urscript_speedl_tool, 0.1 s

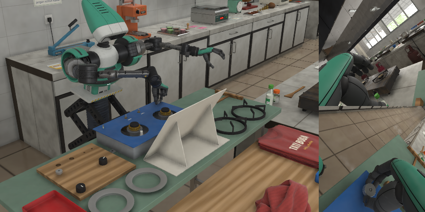R -14 782 1877, -1 100 0, 38 0 92, 20, tips 14 28 124, 24 64 125, 6 63 125, -10 43 55, -22 42 51. L 362 646 2185, 69 71 -17, -69 71 16, 73, tips 15 -3 125, 21 -91 126, 4 -91 125, -12 -91 122, -27 -91 108. Base. Camera 872, 0 40 92, 100 0 0

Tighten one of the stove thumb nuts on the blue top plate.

speedl(in_tool([0.002, 0.004, 0.004, -0.04, -0.02, 1.67]), a=5) # right
rq_move(241) # right
set_thumb([0.000, 0.000, 0.000]) # right
set_index([0.000, 0.000, 0.000]) # right
set_middle([0.000, 0.000, 0.000]) # right
set_ring([0.000, 0.000, 0.000]) # right
set_little([0.000, 0.000, 0.000]) # right
speedl(in_tool([0.000, 0.000, 0.000, 0.00, 0.00, 0.00]), a=5) # left
rq_move(60) # left
set_thumb([0.000, 0.000, 0.000]) # left
set_index([0.000, 0.000, 0.000]) # left
set_middle([0.000, 0.000, 0.000]) # left
set_ring([0.000, 0.000, 0.000]) # left
set_little([0.000, 0.000, 0.000]) # left
set_base([0.000, 0.000, 0.00])
